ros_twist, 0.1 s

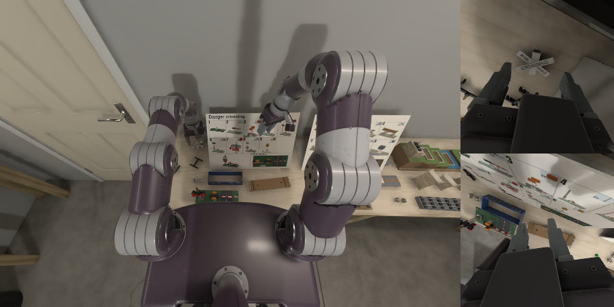R 466 -142 263, 0 24 -97, 50 -84 -21, 33. L 552 181 51, -9 -2 -100, 20 -98 0, 79. Base. Head 0 60. Camera 10 0 864, 49 0 -87, 0 -100 0

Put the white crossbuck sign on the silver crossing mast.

right_twist: {linear: {x: 0.000, y: 0.000, z: 0.000}, angular: {x: 0.00, y: 0.00, z: 0.00}}
right_gripper: {position: 0.033}
left_twist: {linear: {x: 0.001, y: 0.030, z: -0.051}, angular: {x: 0.00, y: 0.00, z: -0.09}}
left_gripper: {position: 0.079}
cmd_vel: {linear: {x: 0.000, y: 0.000}, angular: {z: 0.00}}
head: {pan: 0.00, tilt: 0.00}
